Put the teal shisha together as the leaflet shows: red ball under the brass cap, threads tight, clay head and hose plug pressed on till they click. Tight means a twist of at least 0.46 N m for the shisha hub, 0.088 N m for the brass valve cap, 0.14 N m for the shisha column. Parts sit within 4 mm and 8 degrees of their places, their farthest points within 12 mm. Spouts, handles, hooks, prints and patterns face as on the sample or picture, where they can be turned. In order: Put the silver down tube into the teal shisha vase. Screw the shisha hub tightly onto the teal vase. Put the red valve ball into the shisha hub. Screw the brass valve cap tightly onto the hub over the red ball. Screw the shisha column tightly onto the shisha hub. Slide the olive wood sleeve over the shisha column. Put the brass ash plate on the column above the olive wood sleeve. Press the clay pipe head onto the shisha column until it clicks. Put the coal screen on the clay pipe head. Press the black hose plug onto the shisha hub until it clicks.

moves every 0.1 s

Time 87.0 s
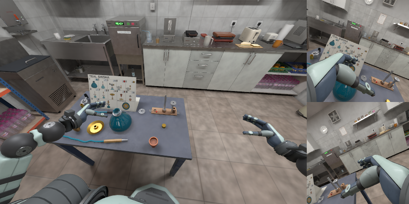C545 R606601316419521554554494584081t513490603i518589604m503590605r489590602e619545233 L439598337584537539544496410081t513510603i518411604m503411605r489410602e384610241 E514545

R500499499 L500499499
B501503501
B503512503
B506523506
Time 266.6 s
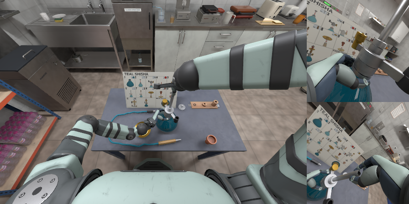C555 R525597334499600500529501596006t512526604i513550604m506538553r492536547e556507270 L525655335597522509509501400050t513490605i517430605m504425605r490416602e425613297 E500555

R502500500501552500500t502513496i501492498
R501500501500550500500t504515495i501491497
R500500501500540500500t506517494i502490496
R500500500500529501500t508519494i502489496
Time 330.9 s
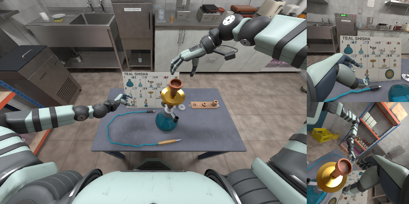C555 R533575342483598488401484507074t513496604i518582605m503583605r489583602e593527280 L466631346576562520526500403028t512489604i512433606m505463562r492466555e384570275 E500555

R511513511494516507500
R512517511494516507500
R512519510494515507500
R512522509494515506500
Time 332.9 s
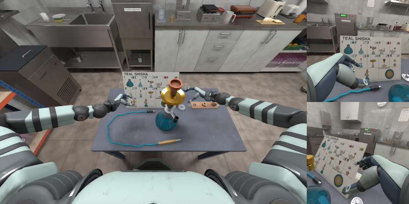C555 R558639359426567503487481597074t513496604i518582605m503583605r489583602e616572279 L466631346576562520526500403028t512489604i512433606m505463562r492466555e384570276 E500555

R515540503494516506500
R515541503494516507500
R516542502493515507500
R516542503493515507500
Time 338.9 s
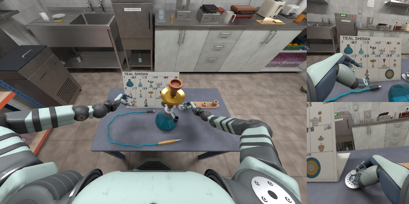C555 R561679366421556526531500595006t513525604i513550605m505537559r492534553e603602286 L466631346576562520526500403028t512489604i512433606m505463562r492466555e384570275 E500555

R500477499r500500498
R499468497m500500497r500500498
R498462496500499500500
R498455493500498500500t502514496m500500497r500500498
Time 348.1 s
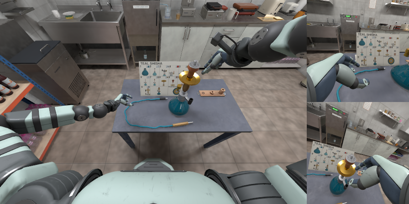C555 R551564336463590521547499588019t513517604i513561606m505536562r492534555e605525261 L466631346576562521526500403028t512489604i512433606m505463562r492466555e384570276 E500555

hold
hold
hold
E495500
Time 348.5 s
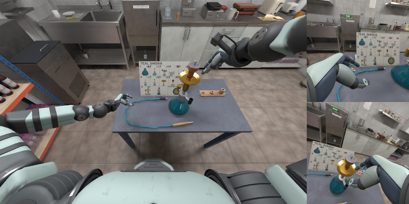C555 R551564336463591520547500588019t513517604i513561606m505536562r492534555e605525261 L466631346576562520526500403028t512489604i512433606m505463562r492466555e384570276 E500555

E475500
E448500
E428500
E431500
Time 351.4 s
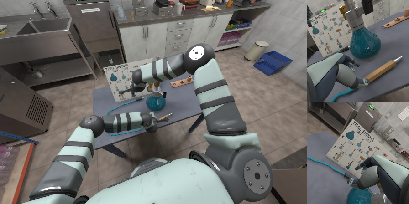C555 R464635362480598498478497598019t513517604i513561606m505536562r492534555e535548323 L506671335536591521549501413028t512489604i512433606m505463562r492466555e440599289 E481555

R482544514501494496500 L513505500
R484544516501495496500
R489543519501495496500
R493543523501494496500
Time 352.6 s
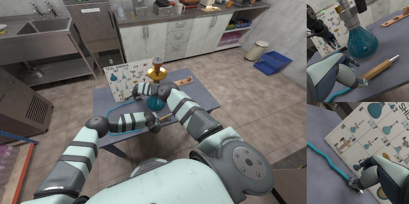C555 R460671383493600498461499592019t513517604i513561606m505536562r492534555e517584321 L508672335535591521549501413028t512489604i512433606m505463562r492466555e445601289 E481555

hold
R500499499
Rt500499500i500502500m500500501
Rt500494501i501508501m499501508r500499504
Rt499484501i502517501m498511529r499501521
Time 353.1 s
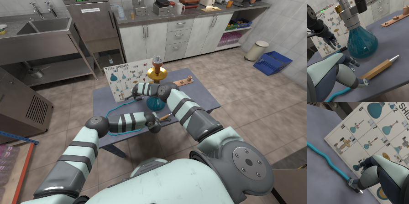C555 R460671383493600498461499592025t513514605i513567607m505536568r492533558e517584321 L508672335535591521549501413028t512489604i512433606m505463562r492466555e445601289 E481555

Rt500477499i501523498m498537540r498523542
Rt500479498i503518498m498549532r498546541
Ri504511498m500536514r499553523
Rm500520501r500531505
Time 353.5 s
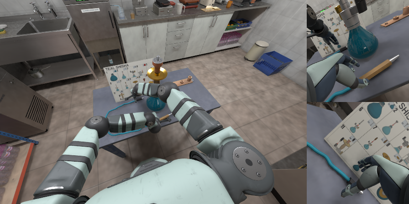C555 R460671383493600498461499592081t513491604i517589604m503582606r490580604e517584321 L508672335535591521549501413028t512489604i512433606m505463562r492466555e445601289 E481555

Rm500510499r500515498
Rt500499500r500507498
Rm500503500
R502501499t500503501i500497501m500496500r500497500 L500501499
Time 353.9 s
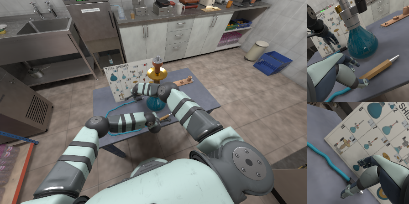C555 R460671383493600498461499592081t513490603i518588605m503590605r490590602e517584321 L508672336535591521549501413028t512489604i512433606m505463562r492466555e445601289 E481555

R504505500t500506501i500494501m500491500r500492500 L502504500
R507509501t500509501i500491500m500489500r500489500 L504508501500501500500
R509512501t500510500i500491499m500489500r500489500 L504511501
R509512502t500511500m500489500r500489500 L504511502
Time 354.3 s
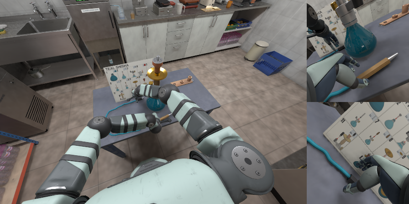C555 R463676384493600498461499592063t513500604i518576605m503576605r490576602e518587320 L510676336535591521549501413028t512489604i512433606m505463562r492466555e446601289 E481555

R507511501t500511500i500495499m500490500r500494500 L504510501
R506508501t500506500i500495500m500495500r500495500 L504508501
R506507500t500505500i500494500m500496500r500496500 L503507501
R505507500i500498500m500499500 L503506500
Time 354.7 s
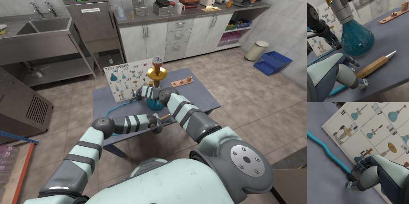C555 R465680385493600498461499592047t513509604i518570605m503568605r490569602e518591320 L512680337535591521549501413028t512489604i512433606m505463562r492466555e450602288 E481555

R505507500t500508499i500496500m500497499 L502506500
R504505500t500501500i500498500m500499500 L501505500
Rt500504500i500497500m500499500
Rt500498500i500500501m500501500 L500500499
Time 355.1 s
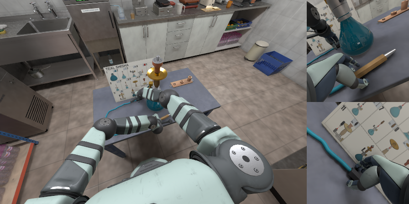C555 R466682385493600498461499592042t513513604i517568606m503567605r490569602e518594319 L512682338535591521549501413028t512489604i512433606m505463562r492466555e451603288 E481555

Ri500500501m500501500
L500499499
R500499498i500500499
hold
L500499499
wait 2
Rt500503500i500497500m500497500r500497500 Lt500497500i500504500
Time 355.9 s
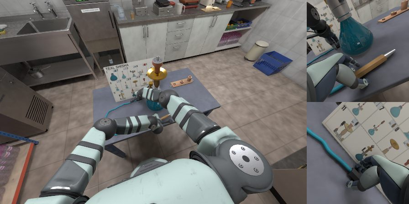C555 R466682385493600498461499592044t513511604i518568605m503567605r490568602e518594319 L512682338535591521549501413028t512489604i512433606m505463562r492466555e451603288 E481555

Rt500505500i500495500m500495500r500495500 Lt500495500i500505500
Rr500495500 Li500505500
Rt500504500i500496500m500495500r500495500 L500499499t500496500i500506500
Rt500504500i500496500m500495500r500495500 Lt500496500i500506500
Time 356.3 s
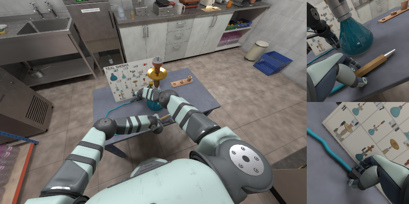C555 R466682385493600498461499592033t513516604i517562605m503561605r490562602e518594319 L512682338535591521549501413020t512484605i512439606m505463562r492466555e451603288 E481555

Ri500496500m500495500r500495500 Lt500496500i500506500
Rt500503500i500496500m500495500r500495500 Lt500496500i500507500
Rt500503500i500496500m500495500r500495500 Lt500496500i501507500
Rt500503500i500496500m500495500r500495500 Lt500495500i501507500
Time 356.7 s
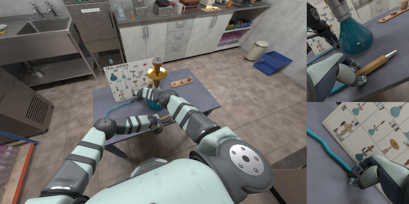C555 R466682385493600498461499592024t513520604i517557605m503555605r490556602e518594319 L512682338535591521549501413012t513480605i513446606m505463562r492466555e451603288 E481555

Rt500504500i500496500m500495500r500495500 Lt500499500i500503500
Rt500499500i500496500m500501500r500495500 Lt501487497i502514495m500500499r500500499
Ri500496500r499500500 Lt503473489i505527486m500500497r500500497
Rt501514497i500495499m500496499r500498499 Lt505462481i508535477
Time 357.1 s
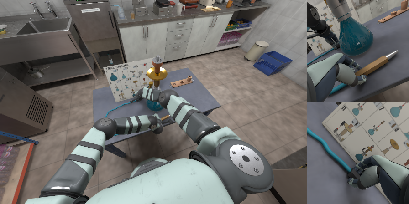C555 R466682385493600498461499592024t513518605i517553605m503555605r489553602e518594319 L512682338535591521549501413009t512478604i514451605m506463560r492466554e451603288 E481555

Rt502530490i500489496m501490497r500496499 Li507532480m500500497
Rt504539482i499482492m501487495r501494498 Lt505462481i506532481m500500497r500500498
Ri499480491 Lr500500498
Ri499479491m500487495r501494498 Lm500500497r500500498e495507497
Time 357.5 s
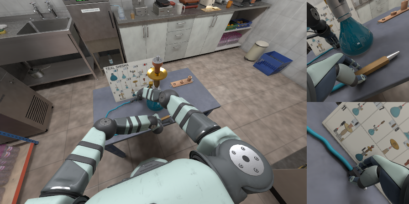C555 R466682385493600498461499592017t515524604i516554605m504552605r490552602e518594319 L512682338535591521549501413008t511477604i514451605m506463557r492466551e451603288 E481555

L501499499e489517492
Ri502478491 Lt507463481i507533479m500500498r500500498e486522489
Rt500535483 Lm500500498e486523488
Le488521487
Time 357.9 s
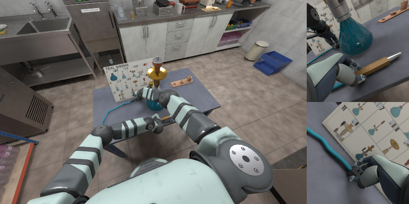C555 R466682385493600498461499592017t515522604i525551605m503551605r490552602e518594319 L513682338535591520549501413008t511477604i513451605m506463554r492466549e446612284 E481555

Ri493482492 Lt508463481m500499498r500499498e490520486
Rt502538481i492486493m501490495 Le492519485
L500498499e494519485
R498494497i498482492 Le496515488
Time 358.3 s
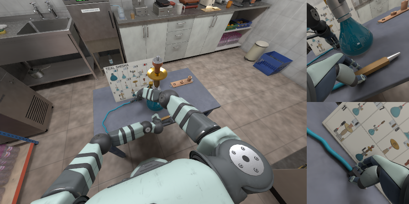C555 R466682385493600498461499592017t514523604i518553605m504552605r490552602e518594319 L513682338535592520549500413008t511477604i513451605m506462553r492465547e443621277 E481555

R493486495 L500498500501499500500t508463481i507532480r500499499
R488479493 L499498501501498500500
R485474491 L500497501500497499500
R486471486500501503500t502535483i502479491m500488494e505477507 L500497501500496499500
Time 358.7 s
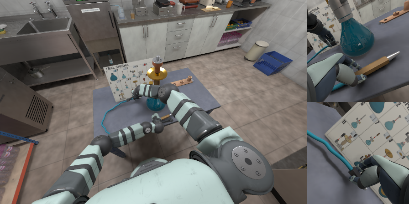C555 R461673382492600498461499592016t514524604i515553605m504552605r490552602e517586320 L513681338535591521552500414008t512477604i513451605m506462553r492464547e443623276 E481555

R490468478499501508500e519468512 L500497501500496500500
R495464471499502512500e528464514 L500498501500496501500e504500500
R498462466499503514500e534466512 L501498501500497500500e504501500
R500461464498503516500 L500497501501496500500
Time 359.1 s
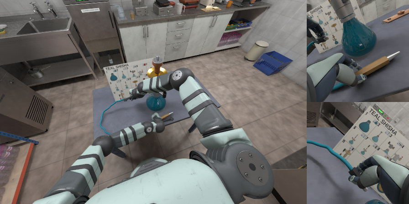C555 R458658370474596497466493594015t515524604i513553605m503551605r490550601e529571326 L512681339533591523556500417008t512477604i513451605m506462553r492464547e445623275 E481555

R505462465498502518500t500535483 L499497501501495500500
R511464467498502519500 L499498502500496500500
R516465471498503519500 L500499502500496500500
R520468475498503518500t499535483i503478490r500497499 L500499501500496500500
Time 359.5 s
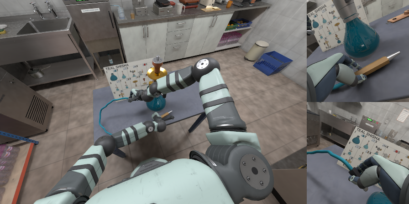C555 R463642357448585497473487595016t515524604i514553605m503551605r490550601e548562328 L512680340532591526562501421008t512477604i513451605m506462553r492464547e447623275 E481555

R523471479498503518500 L500499501500496500500t508463480
R525474481498503519500 L499499502500496500500
R527477484498503519500i498481492m501489495 L499499502500496500500
R528480486497503518500i497483493r500494498 L499500501500495500500
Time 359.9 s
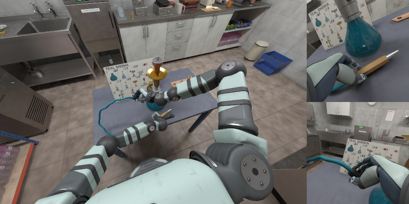C555 R474631350426568498482483597016t512522604i521551604m503551605r490553602e570563325 L512680342530591527567501425008t513477604i513450605m506462553r492464547e449623275 E481555

R529482489498503518500 L500500501500495500500
R529483491498503519500 L499500501500496500500
R530486494498503519500 L499500502500496500500
R530488496498503519500 L499500502501496500500
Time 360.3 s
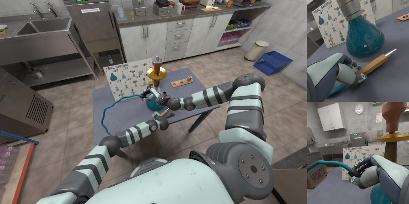C555 R487623348411545500491483598016t511523604i520552605m503552605r489553602e588571318 L512681343528591529571501430008t514477604i513450605m506462553r492464547e452623275 E481555

R530489499499503519500 L499501501501496500500
R530490502499504519500 L499501501500497499500
R530491506498504519500 L499501500500497499500
R531492509498503519500t504536483i497482492 L499500500500498500500
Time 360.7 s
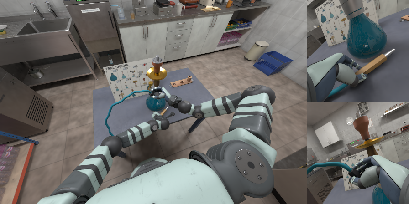C555 R500619350402519505502484599016t511523604i520552605m503552605r489553602e598578310 L511682344527591531575500434008t515477604i513450605m506462553r492464547e454623275 E481555

R533492514498503519500
R534492519498504519500
R535491522498504518500
R532493522498503516500
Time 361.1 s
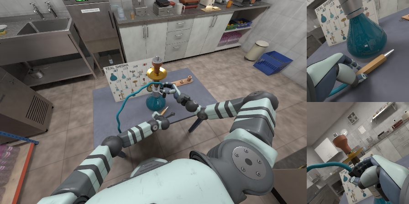C555 R516614359401492509510488599016t512523604i520552605m503552605r489553602e602582306 L511682344527591531575501434008t516477604i513450605m506462553r492464547e454623275 E481555

R522502516499502512500
R511508508499501507500
R504506503500501503500
R500501500500501501500t505536482
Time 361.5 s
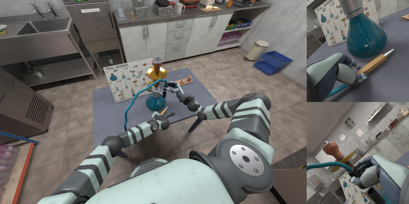C555 R520617362402483511512490599016t512523604i520552605m503552605r489553602e600586307 L511682344527591531575501434008t516477604i513450605m506462553r492464547e454623275 E481555

Lt503464481
hold
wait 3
R499499498
hold
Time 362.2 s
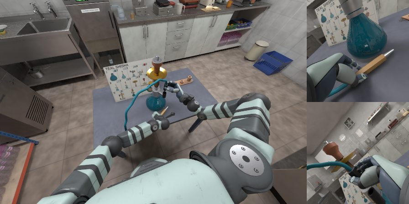C555 R520616362402483511513490599016t512523604i520552605m503552605r489552602e600586308 L511682344527591531575501434008t516477604i513450605m506462553r492464547e454623275 E481555

hold
R499500499497500499500t505536482i497481491r501493497
R499502499494500498500
R499502499493500497500
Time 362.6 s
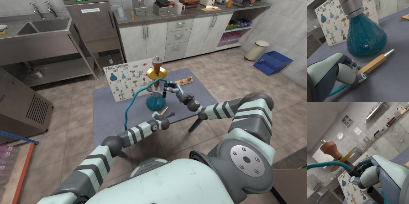C555 R520618362402485512513496599016t513523604i520552605m503551605r490552602e601585307 L511682344527591531575501434008t516477604i513450605m506462553r492464547e454623275 E481555

R498502498494499497500 Lt502464481i507533480
R499501498496500499500e504499496
R499500499e502501498
hold
